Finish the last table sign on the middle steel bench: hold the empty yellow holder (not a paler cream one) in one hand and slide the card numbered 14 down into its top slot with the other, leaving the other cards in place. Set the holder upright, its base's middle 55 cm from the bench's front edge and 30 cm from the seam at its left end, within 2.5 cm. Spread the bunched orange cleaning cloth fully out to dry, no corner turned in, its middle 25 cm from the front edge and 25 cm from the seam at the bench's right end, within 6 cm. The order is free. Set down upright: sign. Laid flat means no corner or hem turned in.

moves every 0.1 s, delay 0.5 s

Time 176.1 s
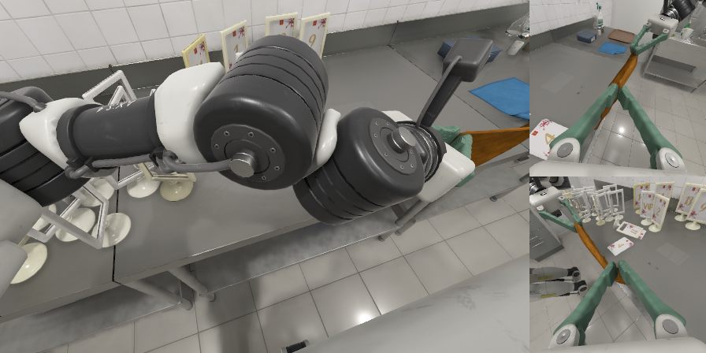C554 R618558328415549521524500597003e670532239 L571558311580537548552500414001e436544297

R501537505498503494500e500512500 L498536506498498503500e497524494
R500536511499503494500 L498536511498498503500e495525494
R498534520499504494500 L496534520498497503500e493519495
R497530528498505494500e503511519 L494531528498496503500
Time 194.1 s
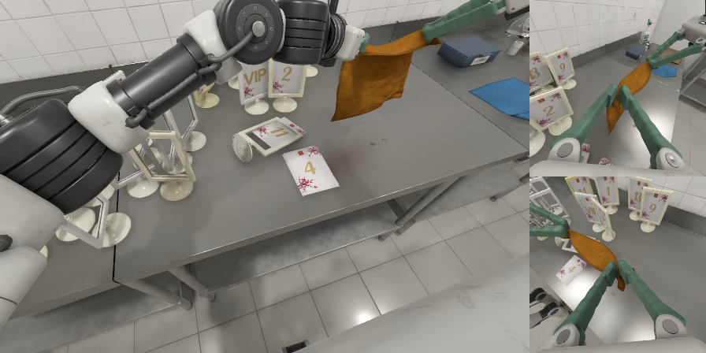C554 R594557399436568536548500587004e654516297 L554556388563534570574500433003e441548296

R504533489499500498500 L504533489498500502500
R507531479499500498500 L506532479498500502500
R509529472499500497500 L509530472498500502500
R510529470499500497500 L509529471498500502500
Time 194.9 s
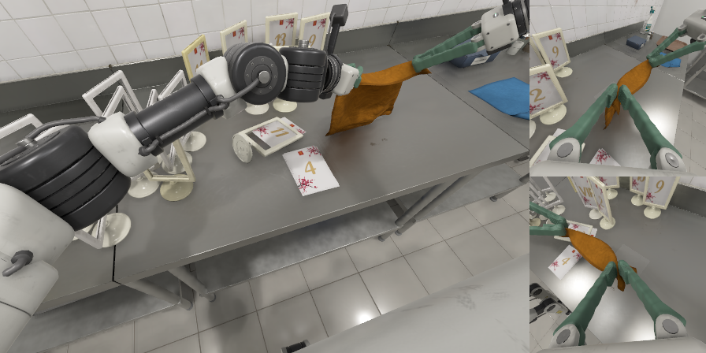C554 R595573395438571534548500588004e657521294 L555572384562538569574500433003e440556295

R511526468498499497500 L511527468498500502500
R510526469498500497500 L511527469498500502500
R510527470498500498500e505519474 L510526469498501501500
R511527469498500498500e505515474 L510527469498501501500
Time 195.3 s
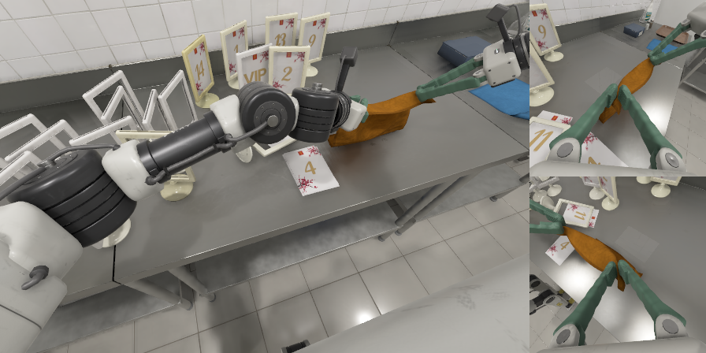C554 R600587380442575533549500587004e663531284 L560586370560543567575500433003e440563292

R511527469498500497500e504515474 L510527470498500502500
R510527468498499497500 L510527469498500502500
R510526469498499497500 L510526470498500502500
R510526472 L509527471498500502500
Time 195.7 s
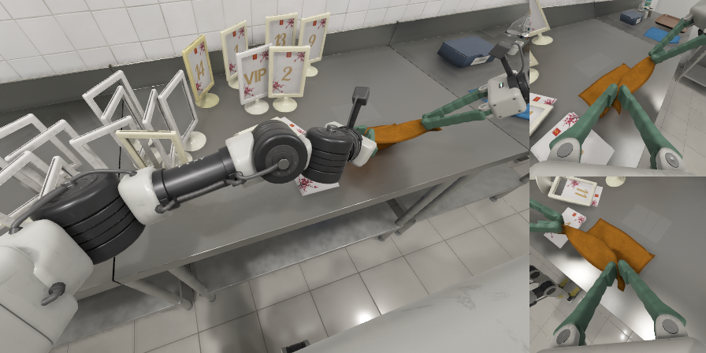C554 R604597368444577531549500587004e666541273 L564597358559546567575500434003e441571290

R508526475499500498500 L508526475498500501500
R505523484 L506523484
R502519493499500499500 L502518493
R501511499 L500511499
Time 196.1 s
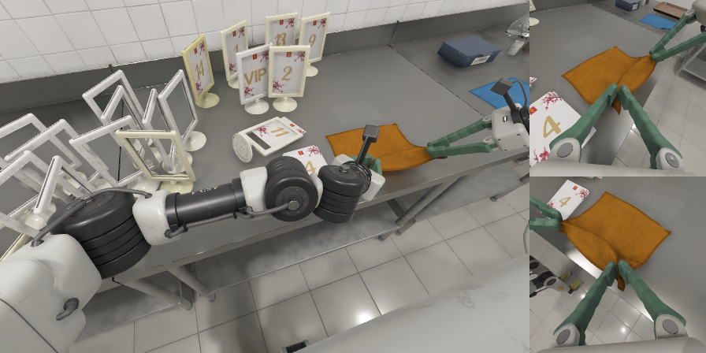C554 R609611353448580529548500588004e668548261 L568610343558549565574500433003e443577286

hold
L500500500
R500499499
hold
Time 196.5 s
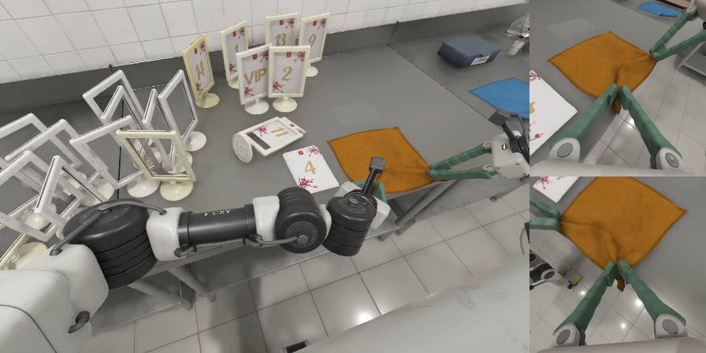C554 R612621344450582528548500588004e668554252 L572620334558551564574500433003e446581284

L500500500
hold
R500500500500500500530 L500500500500500501531
hold
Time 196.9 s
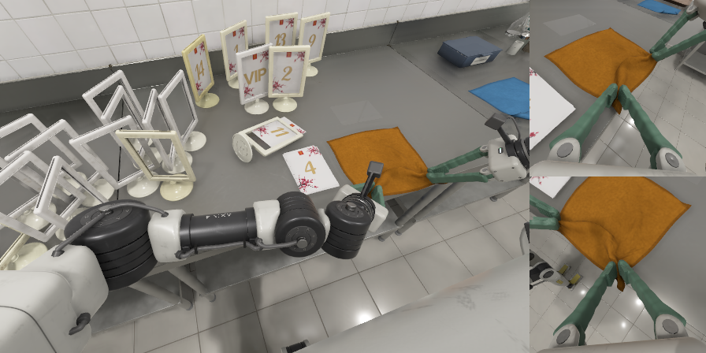C554 R612623344450582528548500588003e668554252 L571622333558551564574500433003e446581284

L500500500500500500500
hold
hold
hold
R500497500 L500496500
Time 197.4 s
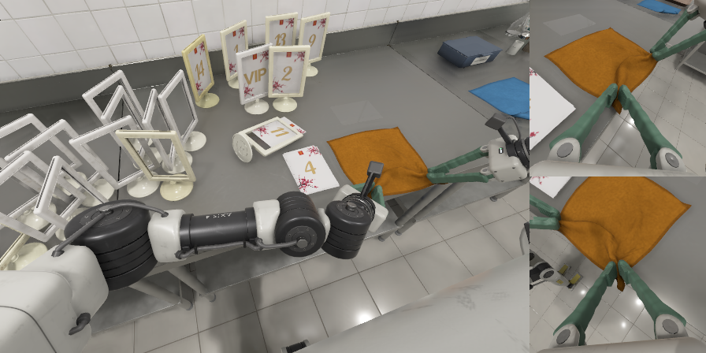C554 R612623344450582528548500588003e668554252 L571622333557552564574500433004e446581284

R502483500 L498481498
R502470502500498497514e502488507 L496465497500500500503
R497471512500491489500e502471534 L495457499
R491479522499484481529e498458559 L494456502500501500507e501500499
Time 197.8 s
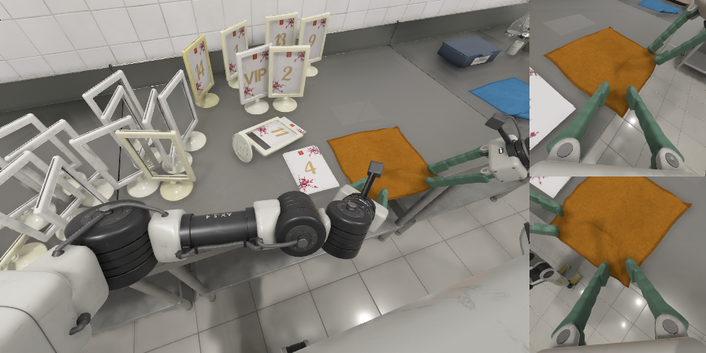C554 R612623344450582528548500588034e668554252 L571622333557552564574500433034e446581284

R490486529499481477500 L494459505e503502499
R490491529499481476500 L494461506e506501500
R490493528501478475514 L495457505501501499511e509498500
R490496529504472474500 L493454506e510489505
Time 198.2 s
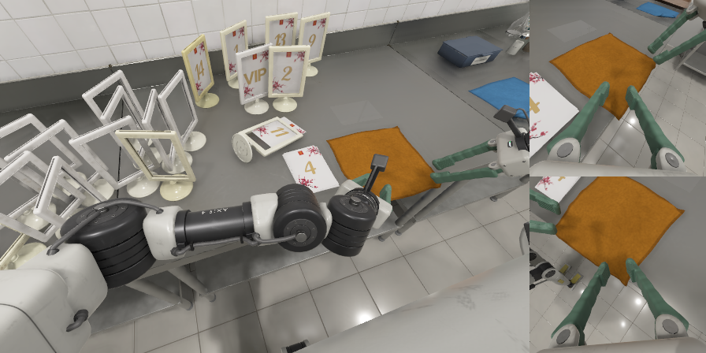C554 R613616344451583527547499588034e668552252 L570614333557551564574500433034e445581284

R489500529506466474516e467464554 L489453507501501500512e506473514
R491505527507463475500e468463542 L485454506e501464518
R493506526508462476513e469462532 L477458505500500500504e491459518
R493506525508461477500e471469527 L470463503499501501500e477452520
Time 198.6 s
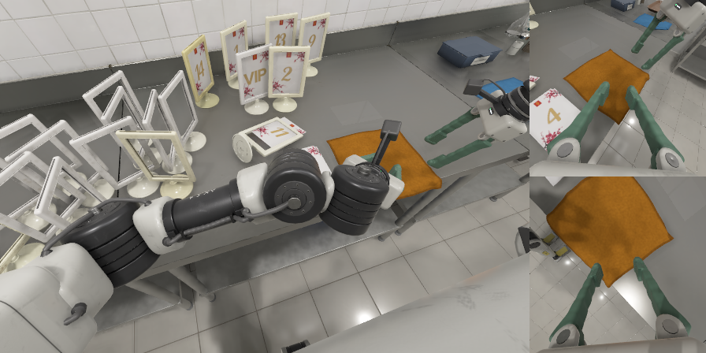C554 R609609355473595516521489597063e665534279 L568596334558551563573500432034e446581284

R492506525508461478513 L462469502499501501503e465447518
R492507525508461478500 L457475501499500501500e457446513
R493506519506470483500 L455480500e450446507
R497503509503485492500 L455481500498500501500e448444501
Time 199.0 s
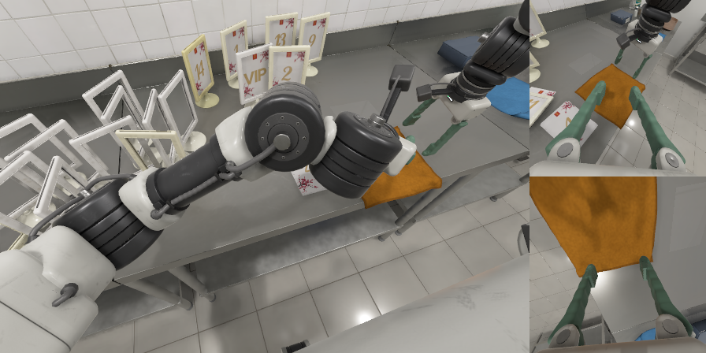C554 R605609367503598518468484593086e651518303 L563575337560550563572500431048e448571289

L454481500498500502505e451454496
L454480499e454470492
L465486499e464479491
L483494501
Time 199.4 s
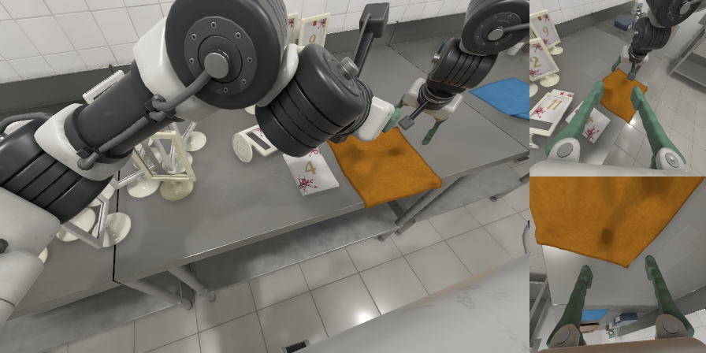C554 R602612379520591536418496556106e639509313 L548562338560550562572500431055e434550296

R500500501
hold
R500500500
hold
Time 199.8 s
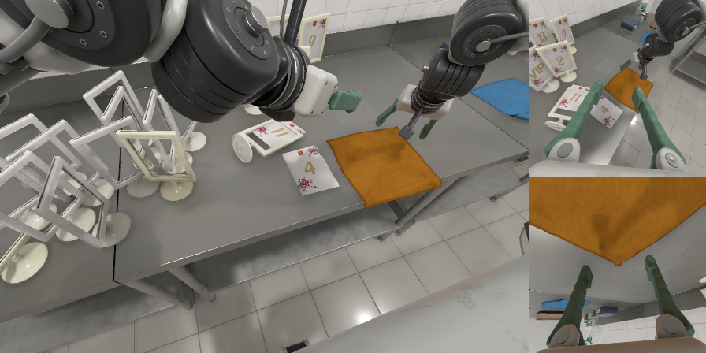C554 R601613381521588542411501545106e638509315 L527553337559552562572500431060e412532295

hold
R499499500 L500500500
hold
hold
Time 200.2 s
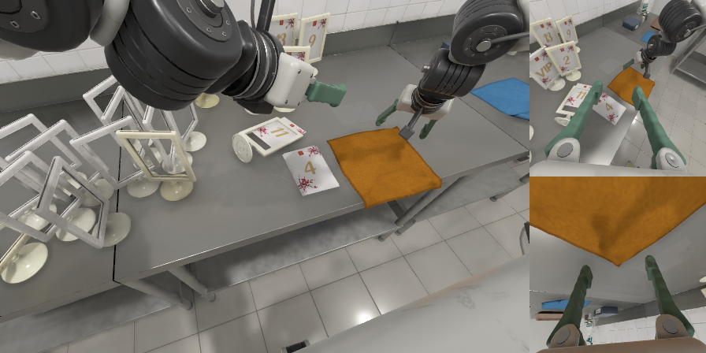C554 R601613381521588542411500545106e638509315 L523551338559552562572500431060e407529294

L500500500499500500500
hold
R499503500
R495514499500503500500
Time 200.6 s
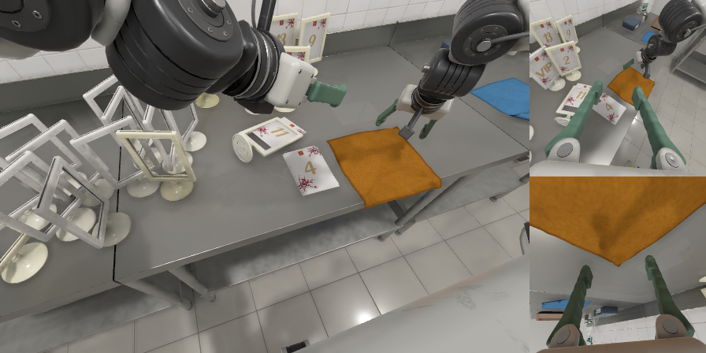C554 R601613381521588542411500545106e638509315 L523551338559553562572500431060e407529294

R491525499500504500500
R492524499500503500500
R497516499
R500511500
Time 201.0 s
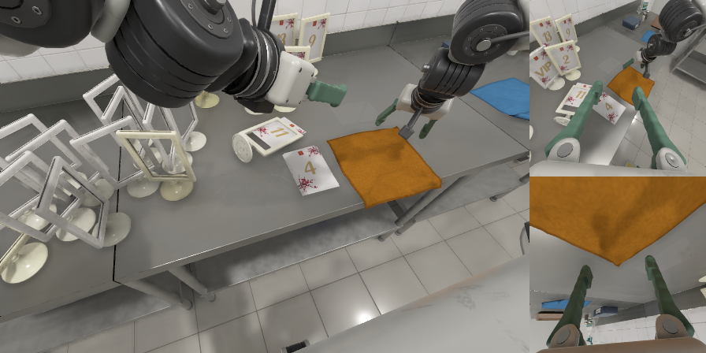C554 R601613381521588542411500545106e638508315 L523551338559553561572500431060e408529294

R501509500
R500506500
R500503501500500500500
R507503507
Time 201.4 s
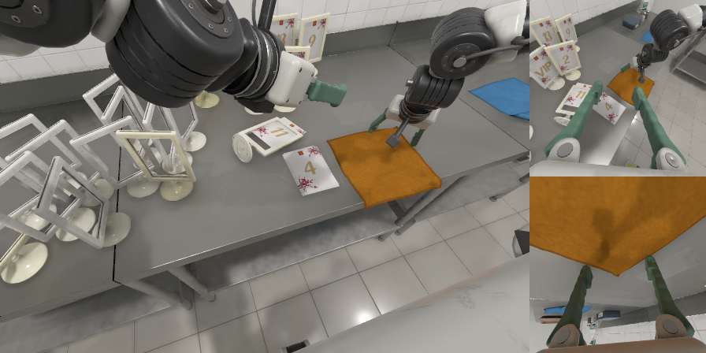C554 R598621380523588540413500549106e633510320 L523551338559553561572500431060e408528294

R514503514
R518503518500501500500
R519503518
R522503517
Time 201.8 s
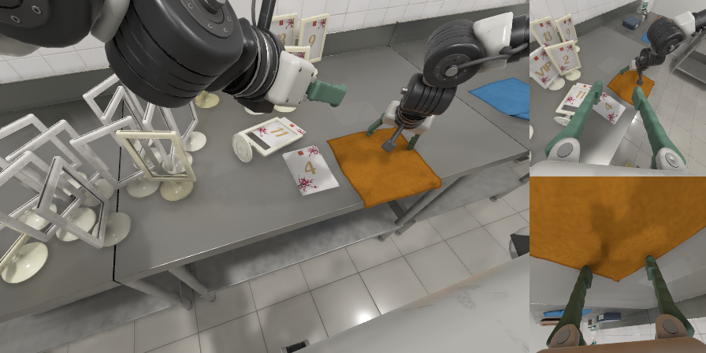C554 R598624381523588541413500549106e632512321 L523551338559553561572500431060e407529294

R526503515
R530503512e514508490
R532503510500501500500e514509490
R533503510
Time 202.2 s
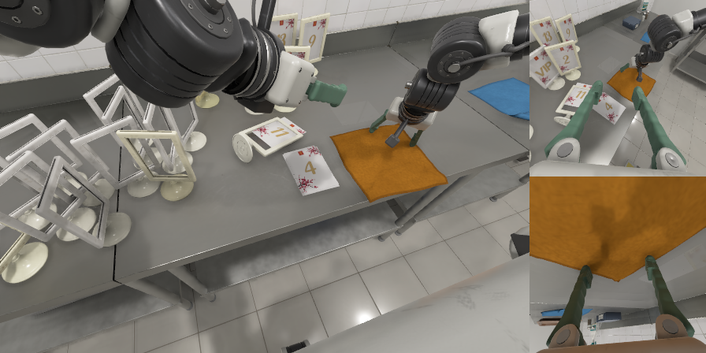C554 R602624386523588541413500550107e633512320 L523551338559553561572500431060e408529294

R533503510
R533503509
R533503509500501499500
R534503509
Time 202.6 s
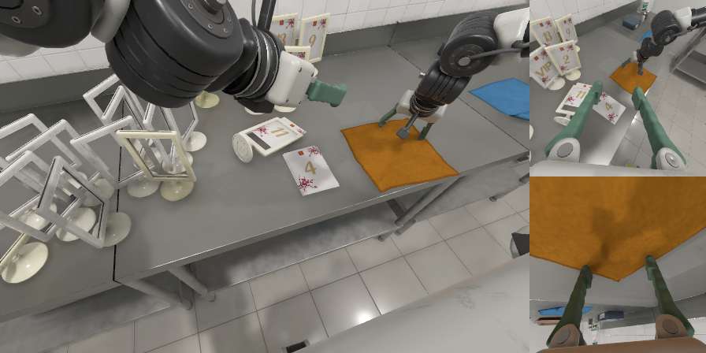C554 R612624392523588541413500550107e637514317 L523551338559553561572500431060e408529294

R533503509
R533503510500501500500
R531503512
R525503518
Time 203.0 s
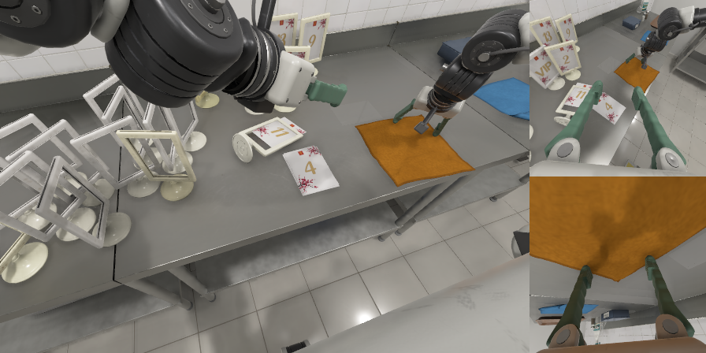C554 R626624396523588540414500550107e642516313 L523551338559553561572500431060e408529294

R517503523500501499500
R509503526500502499500e483504517
R502503526500502500500
R498503526500502500500
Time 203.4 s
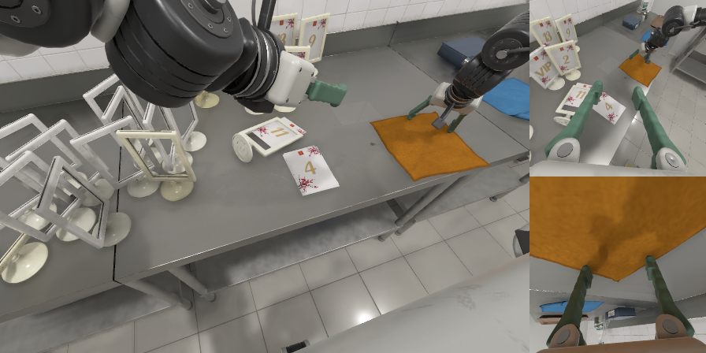C554 R639624401524588540414500552106e645518310 L523551338559553561572500431060e408529294

R495503527500502499500
R494503527500502499500
R494503527500502500500
R494503526500502500500
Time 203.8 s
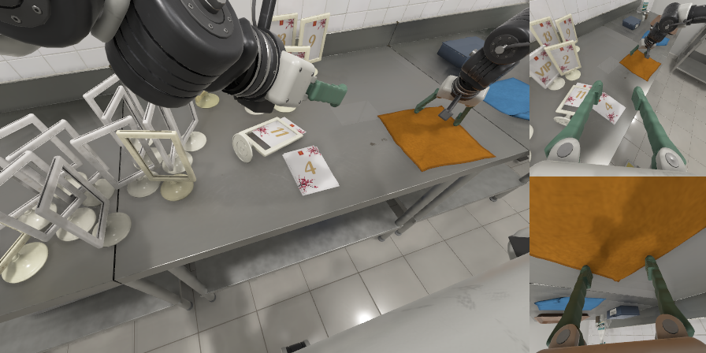C554 R646624410525588540415500553106e640519316 L523551338559553561572500431060e408528294

R494500524
R495489513
R497476499
R497467488501498500500
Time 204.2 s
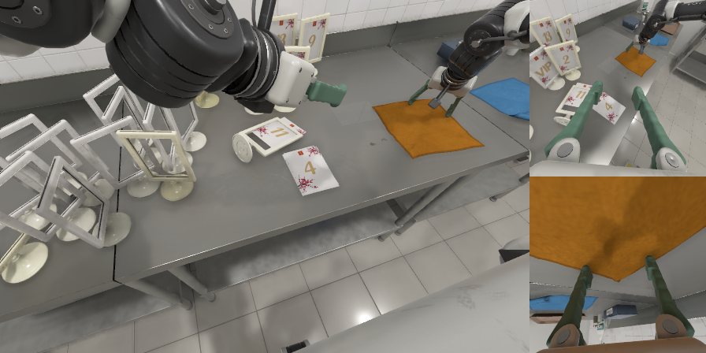C554 R645624421526588539417500555106e629521325 L523551338559553561572500431060e408529294

R495464481500496500500
R492463475500493500500e532474472
R489463470500490500500e537477466
R488463467499488500500e537482462 L500500500
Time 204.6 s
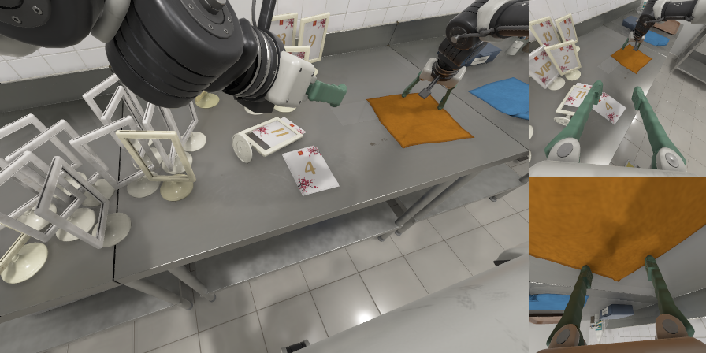C554 R642623429527589538418500557106e619523331 L523552338559553561572500431060e408528293

R487462466499488500500
R487463465499488500500
R487463465499488500500
R488463466499488500500
